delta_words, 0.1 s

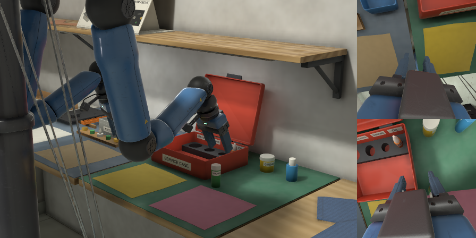R 133 536 1667, 31 91 29, 69 0 -72, 61. L -208 525 1778, 22 97 10, 40 0 -92, 40. Base. Camera 1425, 0 26 97, 100 0 0

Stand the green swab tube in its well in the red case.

R left 19 down 3 near 49 tipaway 0 close 1 L right 0 B500500500
